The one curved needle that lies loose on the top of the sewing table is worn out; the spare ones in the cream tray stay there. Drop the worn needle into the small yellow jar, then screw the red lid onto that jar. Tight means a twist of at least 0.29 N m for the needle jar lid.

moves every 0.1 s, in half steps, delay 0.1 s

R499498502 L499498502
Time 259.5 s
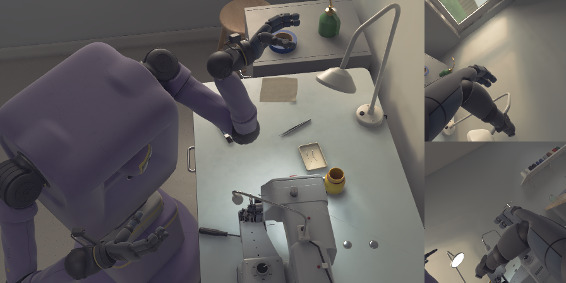C552 R446756387569487571564465431083t517489604i526592607m507592607e346820379 L537712499597485483482495402083t517511604i526408607m507408607e503792485

R497490503e499490494 L497490503e478500470
R497474503e493470489 L493474506500500498500e445486425
R495458503500500498500e490450486 L493456504e421464406
R495450503e490442486 L495448503e414446412
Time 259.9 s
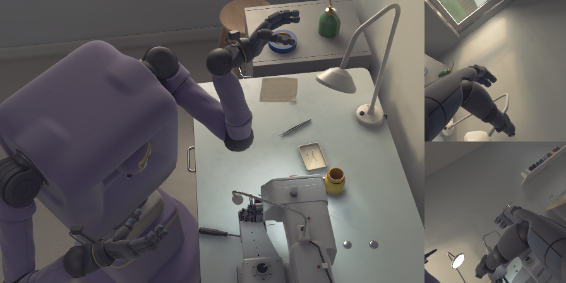C552 R445752387569487571564465431083t517489604i526592607m507592607e345818378 L536708500597484483482494402083t517511604i526408607m507408607e498790477

R499452502e493442487 L497452503e418440427
R502464500e489444490 L500462500e422446443
R502478500e485454491 L504478499e426456452
R502492500500500502500e492476494 Le448476465
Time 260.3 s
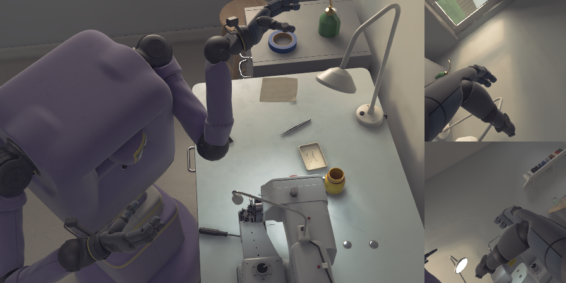C552 R445743387569487571563464431083t517489604i526592607m507592607e343805375 L536699499597485483482495402083t517511604i526408607m507408607e480777461

R500500502 L500500500
R500498502
hold
hold
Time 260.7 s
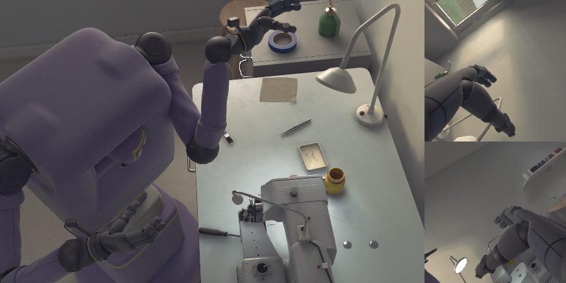C552 R446743387569487571564465431083t517489604i526592607m507592607e341803375 L537699499597485483482495402083t517511604i526408607m507408607e473775457

hold
L499494502
L498490500503500497500
L497486497507502496500e513506511
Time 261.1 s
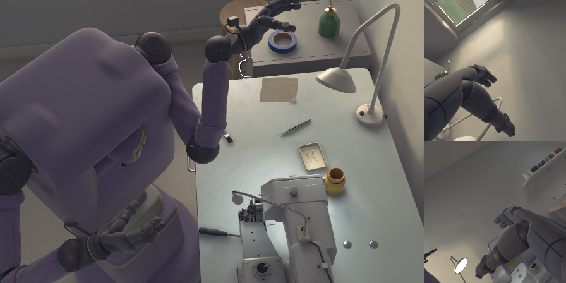C552 R445743387569487571564465431083t517489604i526592607m507592607e341803375 L536699499597484483482495402083t517511604i526408607m507408607e473774457

L497482495509504494500e518508516
L498476492510504491500e523510519
L495472487514504490500e527510524
L493470481518506491500e530512532
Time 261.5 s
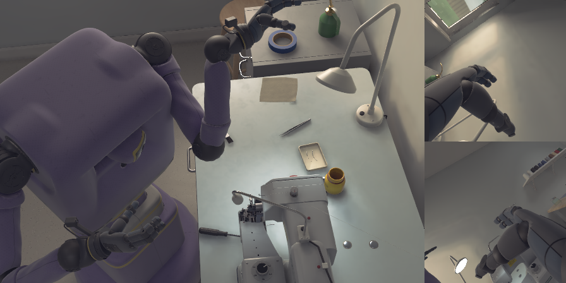C552 R446743387569487571564465431083t517489604i526592607m507592607e341803375 L536694497596480480480504402083t517511604i526408607m507408607e477776459

L494468477522506488500e534514537
L493468473526506487500e535516543
L491470465530508488500e538514546
L490472457534508488500e540514552
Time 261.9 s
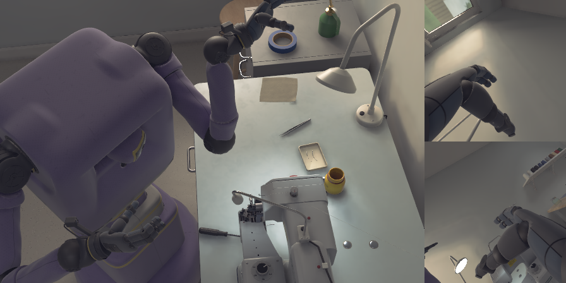C552 R446743387569487571564465431083t517489604i526592607m507592607e341803375 L535688490593477472477523405083t517511604i526408607m507408607e485778467

L491478449538508489500e541514560
L494486444543508490500e540512564
L493496438546508493500e540510570
L496510433550508494500e537508575
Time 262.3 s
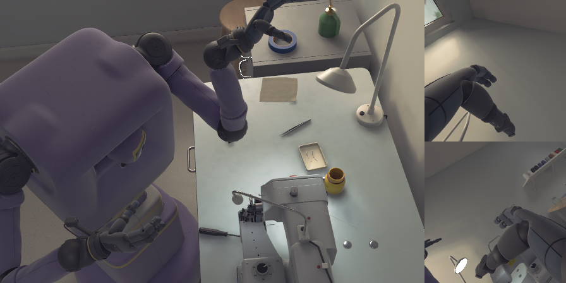C552 R446743387569487571564465431083t517489604i526592607m507592607e341803375 L533684478589480460475552418083t517511604i526408607m507408607e494781479

L500522432552508495500e536506580
L504538431555508499500e533502583
L508552432558506502500e529496585
L511566437563504503500e526492588
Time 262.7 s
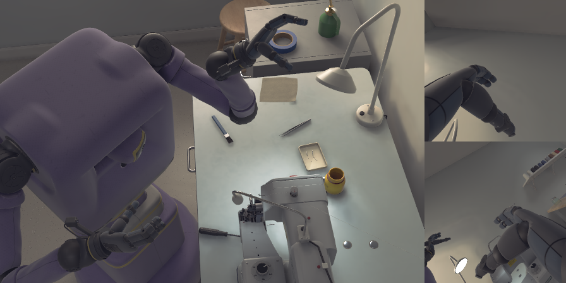C552 R446743387569487571564465431083t517489604i526592607m507592607e341803375 L533691462587496450473580447083t517511604i526408607m507408607e502781496

L515582445563504505500e522488591
L511592446565508507500e520480590
L499598447567514506500e517470584
L490604451566520509500e514464581
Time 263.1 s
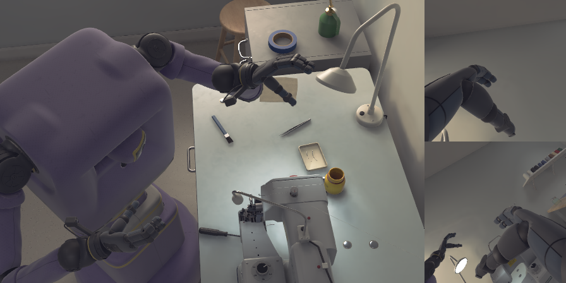C552 R446743387569487571564465431083t517489604i526592607m507592607e341803375 L536710449584524452469595492083t517511604i526408607m507408607e507779516

L487614464565522513500e509460578
L489624482563520515500e504458575
L490630502562516520500e501460572
L493630522559514523500e496458569
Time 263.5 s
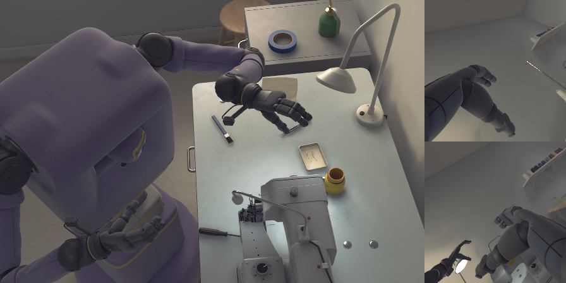C552 R446743387569487571564465431083t517489604i526592607m507592607e341802375 L534737442574554459463583542083t517511604i526408607m507408607e509770533

L493624539556510525500e493456565
L490618552550508527500e488462561
L486610561546506528500e485466555
L485600565542502527500e485466549
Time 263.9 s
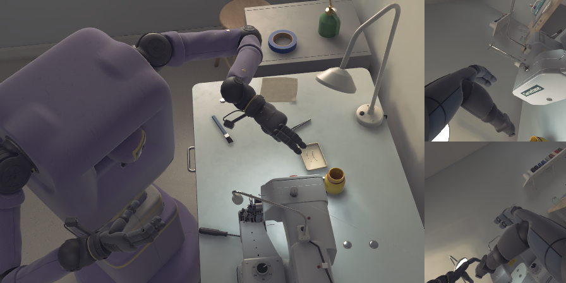C552 R446743387569487571564465431083t517489604i526592607m507592607e341803375 L532766451559579482455551573083t517511604i526408607m507408607e508761548

L484586568537500526500e484470545
L482574568531500525500e482472537
L481562564527498524500e484476535
L481550558522498521500e485478524
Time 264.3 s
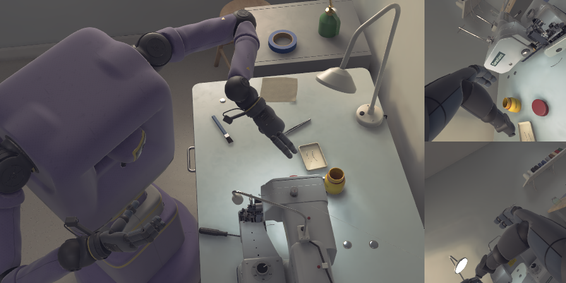C552 R446743387569487571564465431083t517489604i526592607m507592607e341803375 L529785466543590504448521583083t517511604i526408607m507408607e504754559

L481540550519498518500
L483530541514496515500
L485522532511498512500
L491510521508498506500
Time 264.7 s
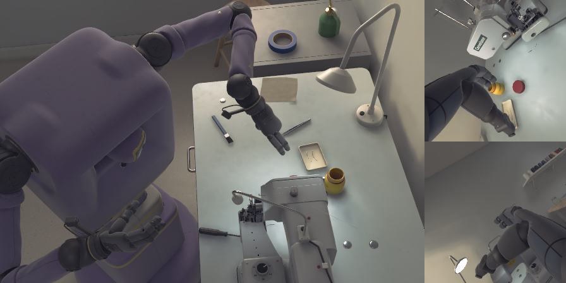C552 R446743387569487571564465431083t517489604i526592607m507592607e341803375 L525794477531594517445503583083t517511604i526408607m507408607e501750564

L494502510
L497500503500500502500
L498498500
hold
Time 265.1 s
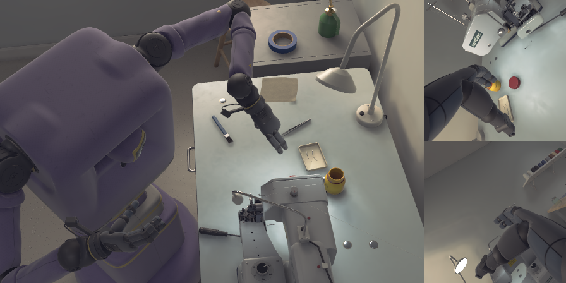C552 R446743387569487571564465431083t517489604i526592607m507592607e341803375 L524795479528594519445500583083t517511604i526408607m507408607e500749565

hold
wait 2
L496494501
hold
hold
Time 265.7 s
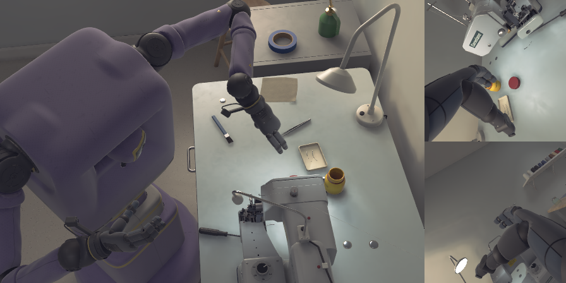C552 R446743387569487571564465431083t517489604i526592607m507592607e341803375 L524795479528594519445500583083t517511604i526408607m507408607e500749566

hold
L512502489
L525508477
L537514466
L546518460
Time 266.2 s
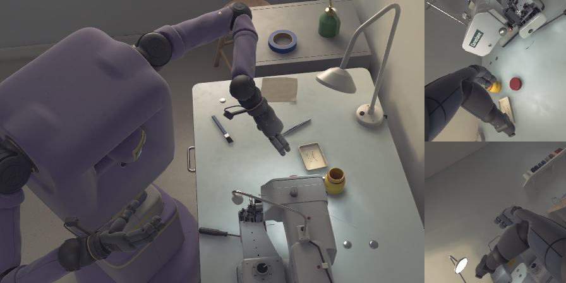C552 R446743387569487571564465431083t517489604i526592607m507592607e341803375 L527796476528594519445500583083t517511604i526408607m507408607e501751563

L553520454
L554520452e525528442
L549518455e522522447
L540514463500500498500
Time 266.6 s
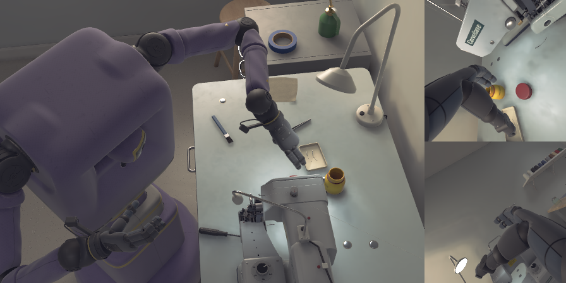C552 R446743387569487571564465431083t517489604i526592607m507592607e341803375 L538801466528594519444500583083t517511604i526408607m507408607e506758553

L530512472
L522506480
L510502491
L501498498
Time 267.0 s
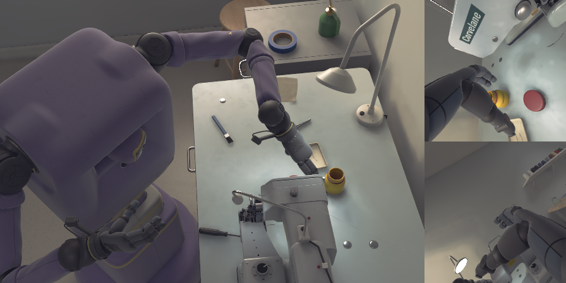C552 R446743387569487571564465431083t517489604i526592607m507592607e342803375 L546804459528594519444500583083t517511604i526408607m507408607e509762545

hold
hold
L518500500
L541504498
L559506498
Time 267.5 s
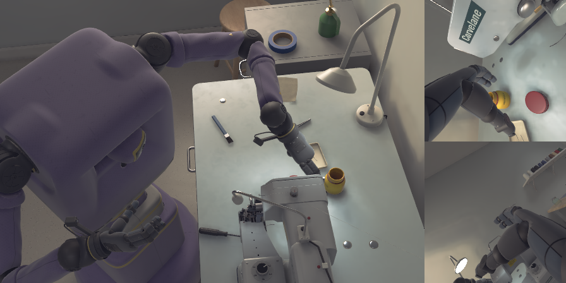C552 R446743387569487571564465431083t517489604i526592607m507592607e342803375 L548804459528594519444500583083t517511604i526408607m507408607e509762544

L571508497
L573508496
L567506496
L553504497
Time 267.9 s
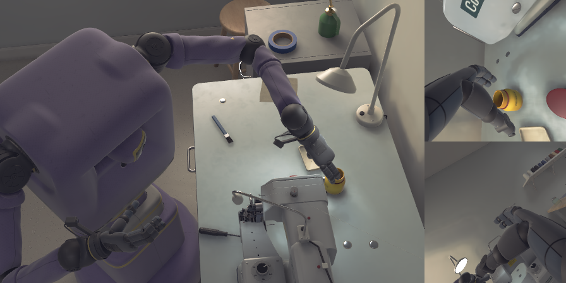C552 R446743387569487571564465431083t517489604i526592607m507592607e342803375 L563806458528594519444500583083t517511604i526408607m507408607e510763539

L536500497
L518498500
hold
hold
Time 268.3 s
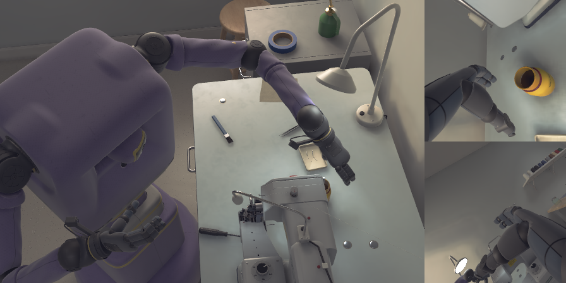C552 R446743387569487571564465431083t517489604i526592607m507592607e342803375 L572807457528594519444500583083t517511604i526408607m507408607e511764534

hold
L483498490
L468498477
L455496468
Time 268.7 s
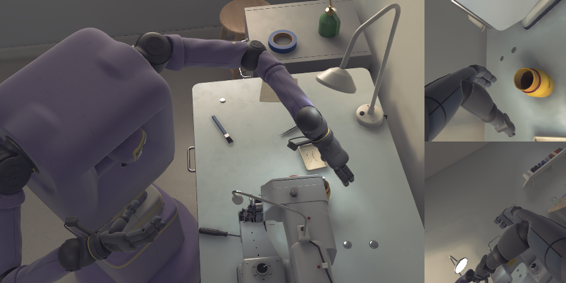C552 R446743387569487571564465431083t517489604i526592607m507592607e342803375 L570807455528594519444500583083t517511604i526408607m507408607e511764534

L452496464502500500500e502502483
L457496469
L470496477
L483498490
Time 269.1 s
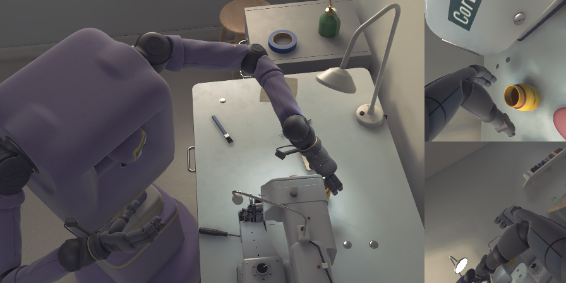C552 R446743387569487571564465431083t517489604i526592607m507592607e342803375 L561807449528594519444500583083t517511604i526408607m507408607e512765531

hold
hold
hold
L499514502
L499532502
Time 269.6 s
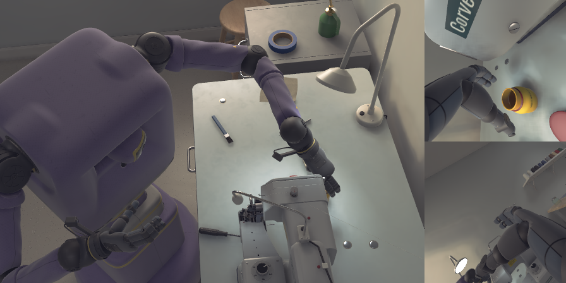C552 R446743387569487571564465431083t517489604i526592607m507592607e341803375 L560807448528594519444500583083t517511604i526408607m507408607e512765530

L498540500
L498542500
L499544502
L501540504
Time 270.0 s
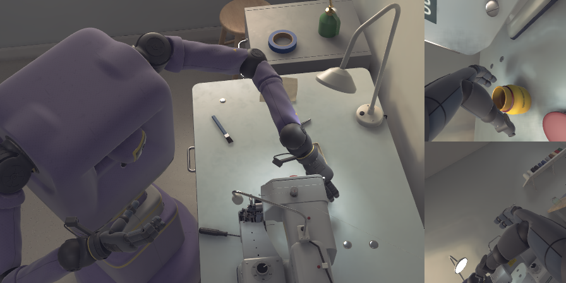C552 R446743387569487571564465431083t517489604i526592607m507592607e341803375 L560816448528594520444499583083t517511604i526408607m507408607e510769530

L499536502
L498528500
L498516500
hold
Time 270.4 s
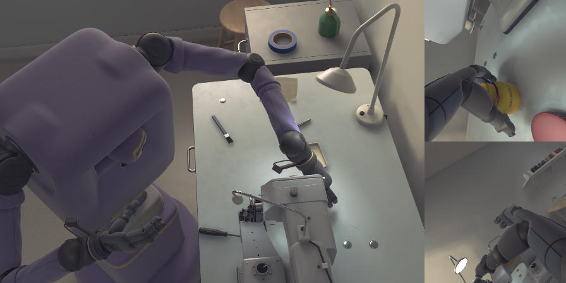C552 R446743387569487571564465431083t517489604i526592607m507592607e341803375 L560825448528594520444499583083t517511604i526408607m507408607e509772529

hold
hold
Lt500496501i500505500m500505500
hold
Li500505500m500505500
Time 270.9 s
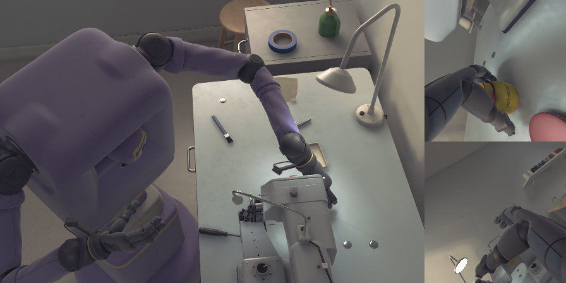C552 R446743387569487571564465431083t517489604i526592607m507592607e341803375 L560825448528594520444499583083t517509605i526411607m507411607e509772529

Lt500493501i500505500m500505500
Li500505500m500505500
Lt500495500i500505500m500505500
Lt500497500i500505500m500505500
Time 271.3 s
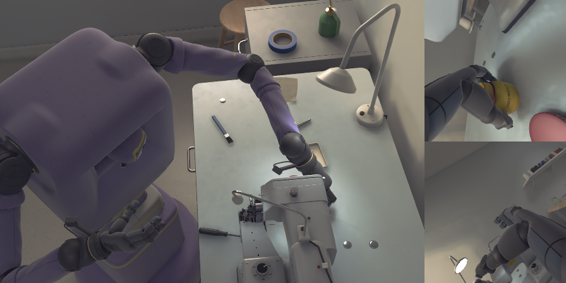C552 R446743387569487571564465431083t517489604i526592607m507592607e341803375 L560825448528594520444499583069t517502606i526417607m507417607e509772529

Lt500497500i500505500m500505500
Lt500496500i500505500m500505500
Li500505500m500505500
Lt500496500i500505500m500505500
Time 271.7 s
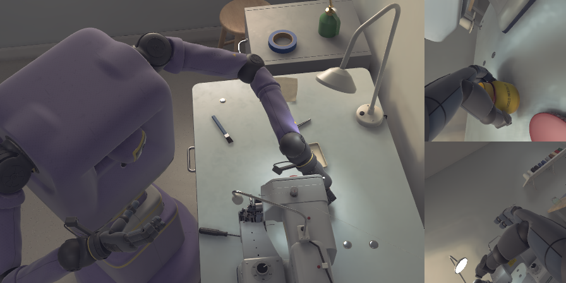C552 R446743387569487571564465431083t517489604i526592607m507592607e341803375 L560825448528594520444499583060t517498606i526423607m507423607e509772529

Lt500501500i500499500m500505500
Li500499500m500505500
hold
hold
Lt500501500m500505500
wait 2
Lt500497501i500502500m500501500
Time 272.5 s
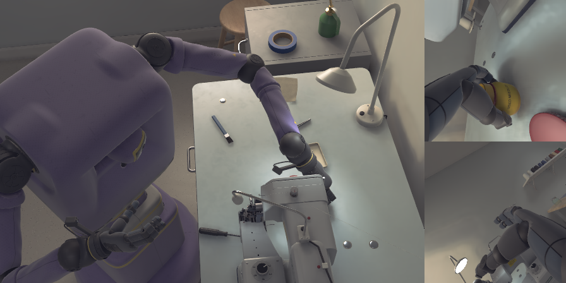C552 R446743387569487571564465431083t517489604i526592607m507592607e341803375 L560825448528594520444499583059t517500606i526426607m507426607e509772529

Lt500489500i500507499m500504499
Lt501482500i500511498m500506499
Lt501482499i500512498m500506499
Lt501483499i500514498m500507499
Lt502483499
